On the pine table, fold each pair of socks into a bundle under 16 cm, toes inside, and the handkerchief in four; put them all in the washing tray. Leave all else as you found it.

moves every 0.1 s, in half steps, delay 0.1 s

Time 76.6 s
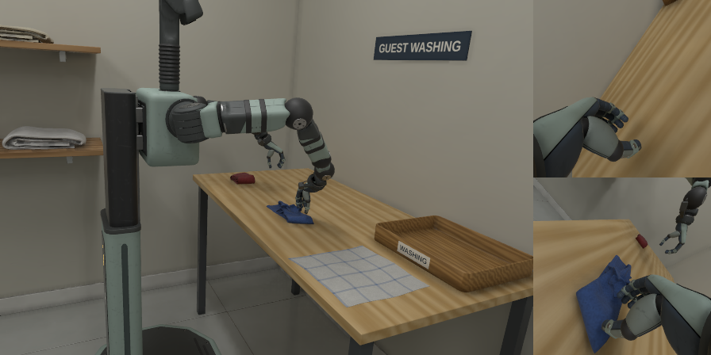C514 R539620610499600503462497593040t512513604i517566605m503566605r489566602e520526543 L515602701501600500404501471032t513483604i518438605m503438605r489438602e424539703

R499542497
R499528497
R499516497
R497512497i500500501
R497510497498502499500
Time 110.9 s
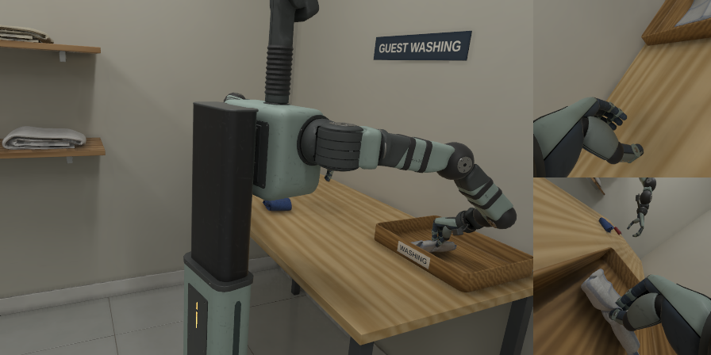C514 R639621545488596526461472587000t511530604i514541605m504541605r489538603e612543488 L560600645500600500404500471044t512489604i517432605m503432605r489432602e470530633

R505522479
hold
hold
hold
L498500499
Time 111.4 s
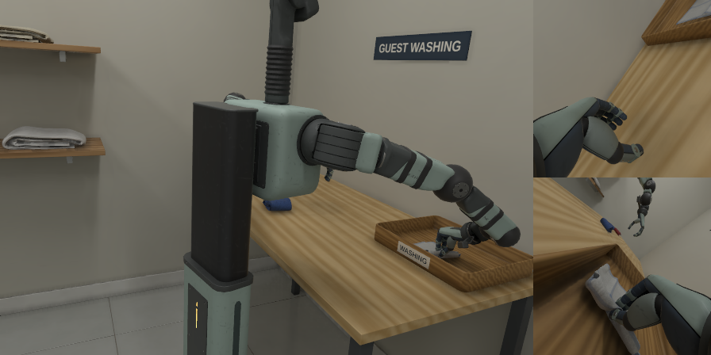C514 R640625542487595528461469587000t511530604i514541605m504541605r489538603e610555483 L560600645500600500404500471044t512489604i517432605m503432605r489432602e470530633

hold
R494496501
hold
hold
R494496498
hold
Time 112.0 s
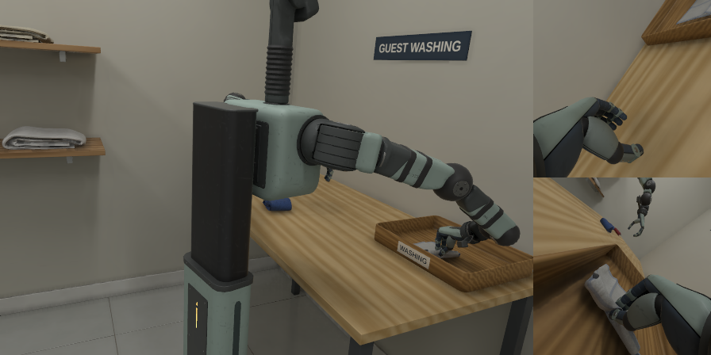C514 R640625542487595528461469587000t511530604i514541605m504541605r489538603e611555483 L560600645500600500404500471044t512489604i517432605m503432605r489432602e470530633

Lt500499500
R497496498t503514496i502493498m499500500r499505502 L504498488500494500500t500503500i500496500m500496500r500497500
R498494496t501491502i502513503m499521504r497524504 L513498470500486500500t500507500i500493500m500493500r500493500
R502472487t501466501i502537502m499541502r497540502e508468493 L522496454500480500500t500510500i500490500m500490500r500490500
R506438475t501459499i501541500m501542499r501539499e515428486 L526496445500476500500t500511500i500490500m500489500r500489500
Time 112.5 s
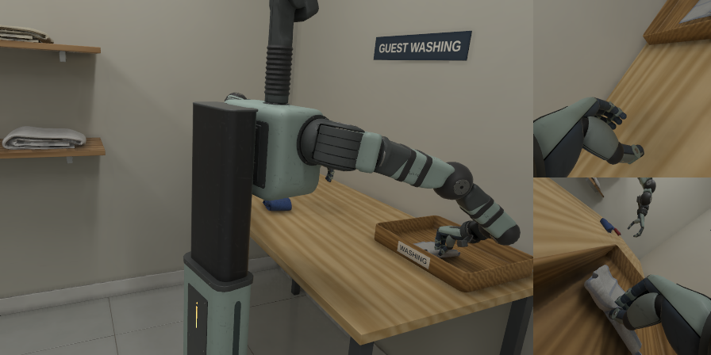C514 R640625542487595528461469587001t512531604i516544606m503546607r487546605e611554483 L561600643500600500406500467050t512492604i517429605m503429606r489429602e471529633

R502410477t501469497i501531497r502527496 L528498441500474500500t500511500i500490500m500489500r500489500
R492398487i501516496m501513497r503515496 L526498442500474500500t500511499i500491499m500489499r500489500
R484418498499510502500e497394500 L519498457500480500500t501508499i500493499m500492500
R481454506496524502500 L509498477500488500500r500496499
R480480507493532502500 L503500490499494502500
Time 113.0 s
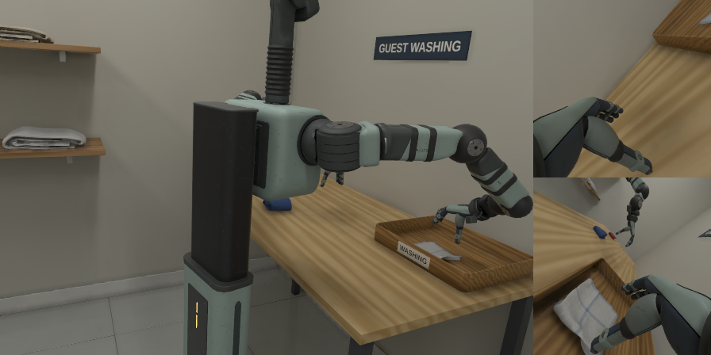C514 R641604538488595528464469588081t513490603i518586605m504589605r489589602e613528481 L568599629501600500415500447080t512509604i517413605m503412605r489412603e484527632

R482490507490536503500 L500500493i500499500
R484494505490538503500 L499498494500498500500
R485494504490538503500 L499498494
R485494504490538503500 L502498494500498500500
R486494505490538503500 L502498494500498500500
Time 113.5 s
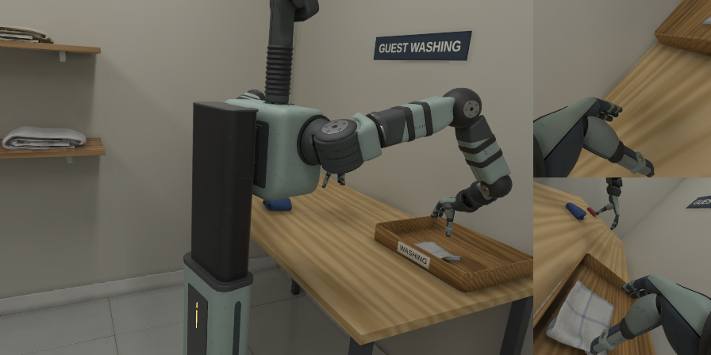C514 R637601540494597524495476597081t513490603i518586605m504590605r489590602e608510486 L569599627500600500417500444080t513511603i517412604m503410606r489410602e487526632

R486494505490538503500 L501498496500498500500
R485496507492538501500 L499500494500498500500
R485496507492536501500 L499500494
R485496507490536503500 L499498494500498500500
R486496505490538503500 L502498494
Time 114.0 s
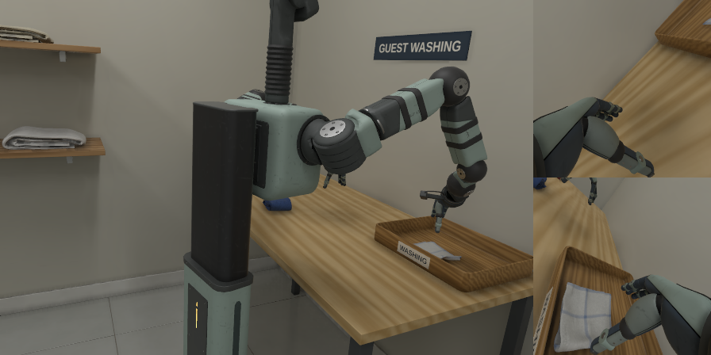C514 R634600541500599517530484594081t513490603i518586605m504590605r489590602e601499492 L570599626500600499418500443080t513511603i517412604m503410606r489410602e489526632

R486496505492538501500 L502498494500498500500
R486496505493538502500 L501498496500496500500
R485496507492538504500 L499498494
R486496505490538503500 L500498493
R488496506490536503500 L500500493502498501500
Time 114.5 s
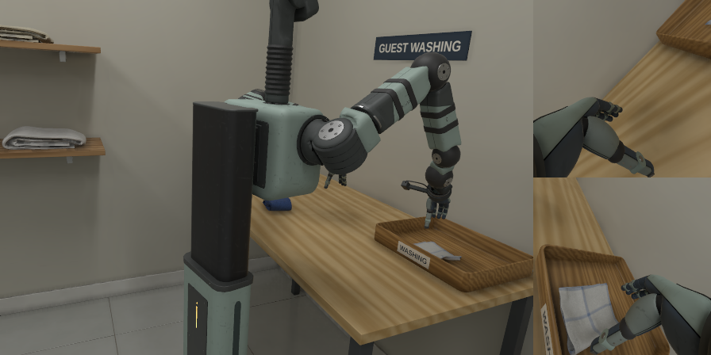C514 R630600543501600509562492578081t513490603i518586605m504590605r489590602e593491501 L570599625500600499419500441080t513511603i517412604m503410606r489410602e491525631

R486496505490536503500 L501498496
R488496506492538501500 L502498494500498500500
R489498504492534501500
R492498501494526501500 L499498494501498498500
R496498499497516500500
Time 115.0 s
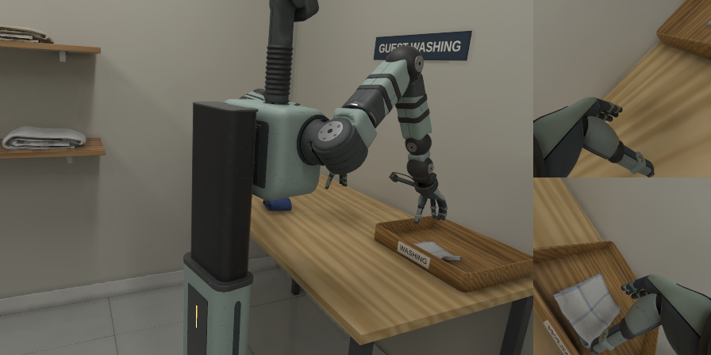C514 R627599545501600501584499554081t513490603i518586605m504590605r489590602e581488513 L571599624500600500420499440080t513511603i517412604m503410606r489410602e493525631

L501498496500500500500
hold
hold
hold
R498498499
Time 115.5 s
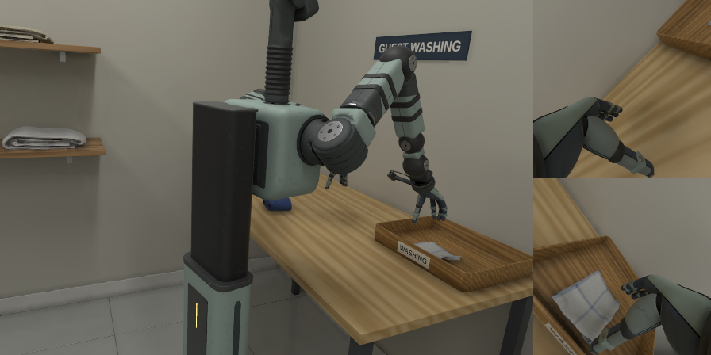C514 R627599545501600500588500548081t513490603i518586605m504590605r489590602e579488515 L571599623500600500421500439080t513511603i517412604m503410606r489410602e493525631

hold
R500500497
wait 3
B500502500
B499506499
B498511498
B496517497
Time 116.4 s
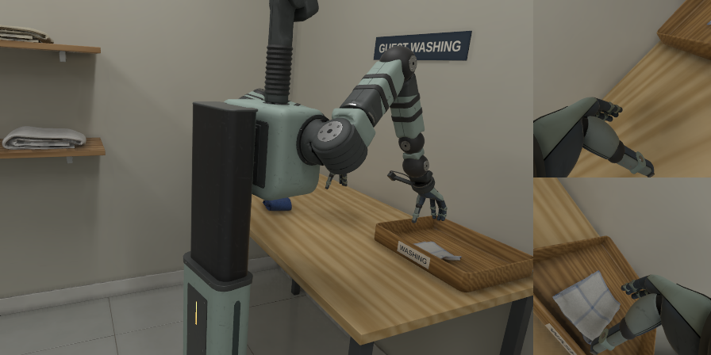C514 R627600545500600500588500548081t513490603i518586605m504590605r489590602e578488516 L571599624500600500420500439080t513511603i517412604m503410606r489410602e493525631

B495523496
B495529495
B494534495
B493539494
L497500500 B492543493
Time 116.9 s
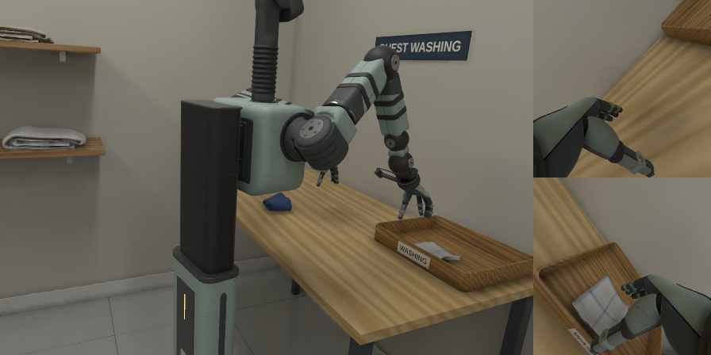C514 R617599552500600500589500546081t513490603i518586605m504590605r489590602e568488524 L563599632500600500420500441080t513511603i517412604m503410606r489410602e485525641

R497498500 B492547492
B491551492
B490555491
B490559490
B489562490
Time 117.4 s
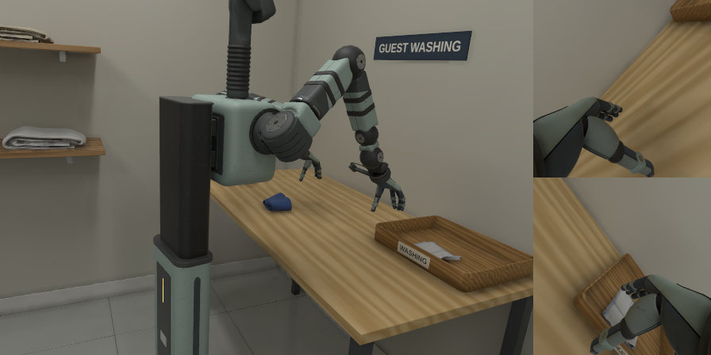C514 R599599567500600500590500544081t513490603i518586605m504590605r489590602e550488540 L547599648500600500418500443080t513511603i517412604m503410606r489410602e469525659

B489564490
B488565490
B488567489
B488568489
B488568489
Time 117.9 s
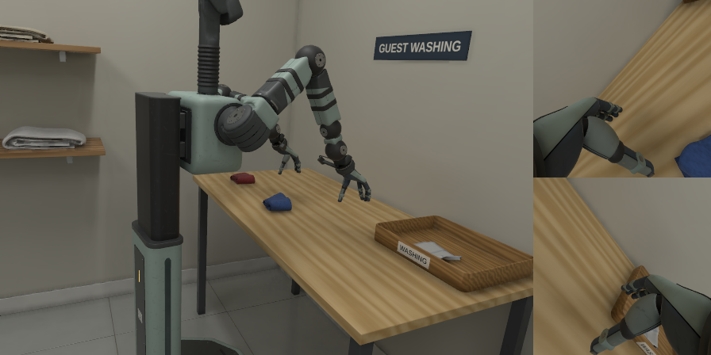C514 R576599588500600500592500540081t513490603i518586605m504590605r489590602e526488562 L527599671500600500416500446080t513511603i517412604m503410606r489410602e450525685

B488568489
B488568489
B489567489
B489565489
B489562489
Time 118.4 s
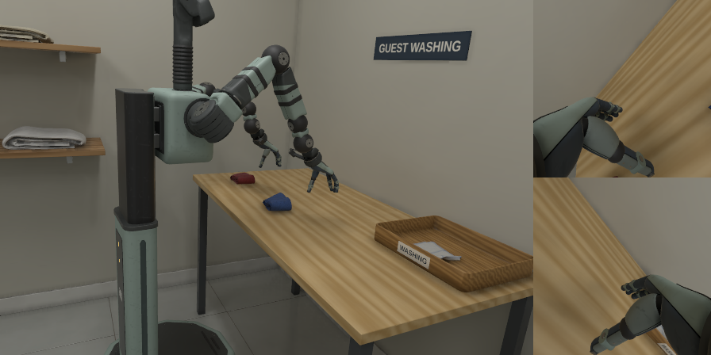C514 R552599611501600499593500536081t513490603i518586605m504590605r489590602e501488587 L507599695500600500413500450080t513511603i517412604m503410606r489410602e431525712

B489560490
B489558491
B490554491
B491550492
B492546493
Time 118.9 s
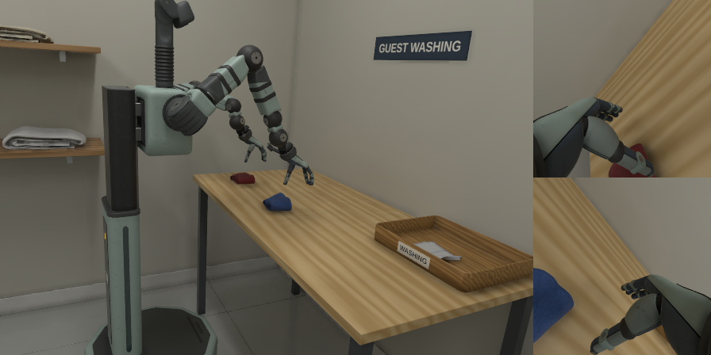C514 R533599631501600499594500533081t513490603i518586605m504590605r489590602e481488609 L490599717500600500412500453080t513511603i517412604m503410606r489410602e415525737

B493542493
B494537494
B494532495
B495527496
B496522496
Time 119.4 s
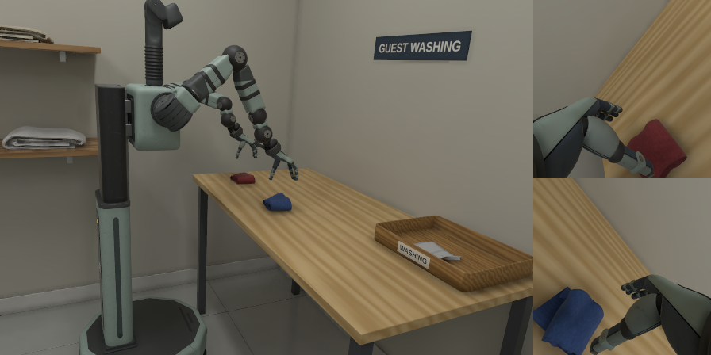C514 R520599645500600499595500530081t513490603i518586605m504590605r489590602e467488625 L480599733500600500411500455080t513511603i517412604m503410606r489410602e405525754

B497516497
B498510498
hold
hold
hold
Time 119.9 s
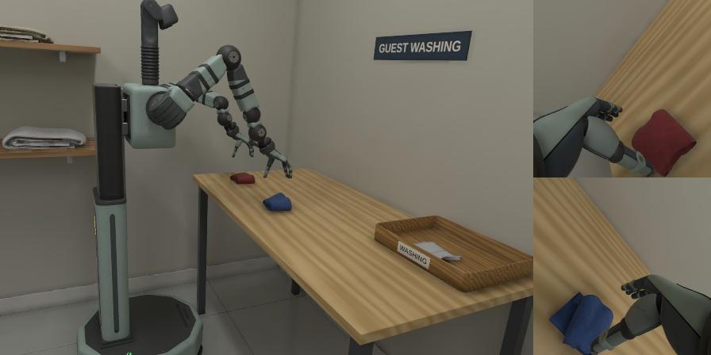C514 R515599650501600499596500530081t513490603i518586605m504590605r489590602e463488630 L476599738500600500410500456080t513511603i517412604m503410606r489410602e401525760

hold
hold
hold
hold
hold
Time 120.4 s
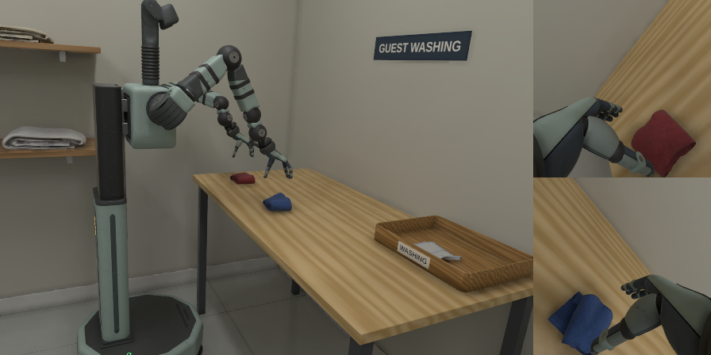C514 R516599650500600499596500530081t513490603i518586605m504590605r489590602e463488630 L476599738500600500410500456080t513511603i517412604m503410606r489410602e401525760

hold
R500518496 L502516496
R501538494 L504536495
R503556493 L506556496
R506564492502502501500 L509564495500502500500
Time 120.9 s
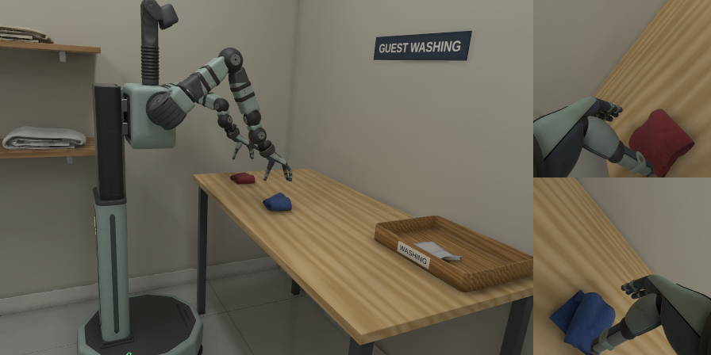C514 R516603650500600499596500530081t513490603i518586605m504590605r489590602e465491631 L477603737500600500410500456080t513511603i517412604m503410606r489410602e402527760

R503556493 L507556494
R503538495 L504538495
R500516496 L499518497
R497504496
hold
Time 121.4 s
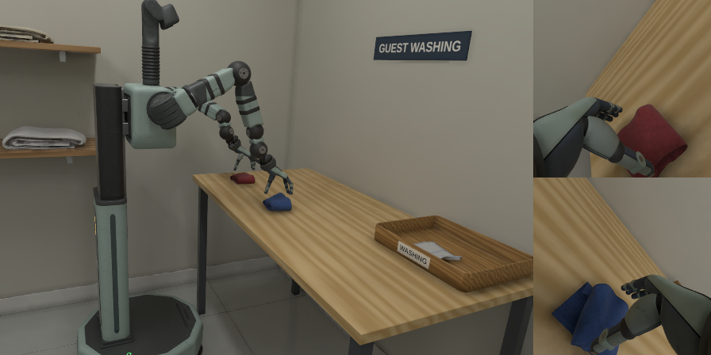C514 R517616649500600500596500529081t513490603i518586605m504590605r489590602e471501632 L479616737500600500410500457080t513511603i517412604m503410606r489410602e405533759

hold
hold
hold
L499498497
R499498497 L500498496
hold
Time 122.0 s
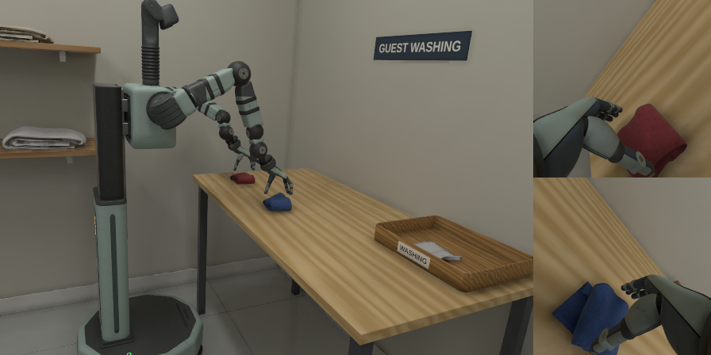C514 R517616649500600500596500529081t513490603i518586605m504590605r489590602e472501632 L478616737500600500410500457080t513511603i517412604m503410606r489410602e405533759

hold
hold
R498512499 L498510499
R498534499 L497532501
R498550499 L497548501
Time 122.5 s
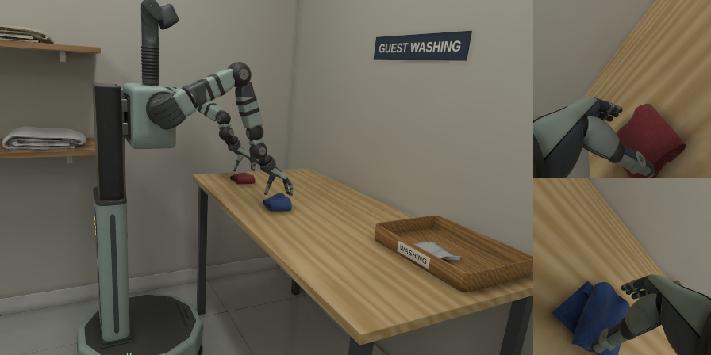C514 R517618648500600500596500529081t513490603i518586605m504590605r489590602e472502632 L479618737500600500410500457080t513511603i517412604m503410606r489410602e406533759

R498552499 L498554499
R499548497 L498548499
R499538497 L498538499
R497524496 L497526496
R496512498 L499512497
